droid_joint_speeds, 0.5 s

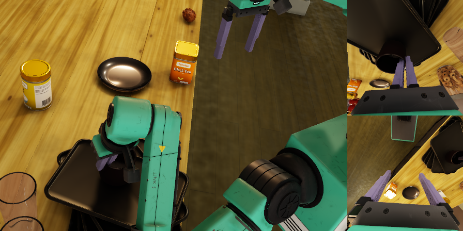R joints 145 -1 -100 65 145 -104 68, 386 59 1242, 0 0 -100, 0 100 0, 80. L joints -20 56 52 142 78 -113 24, 344 389 1038, 35 0 -94, 0 100 0, 5. Torso joints 756. Camera -160 645 1729, 57 -47 -68, -51 -85 16

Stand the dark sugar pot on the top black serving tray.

[0.00, -0.01, 0.00, -0.01, 0.00, 0.00, 0.00, 0.00, -0.15, 0.02, 0.06, 0.01, 0.00, 0.11, -0.01, 1.00, 0.000]
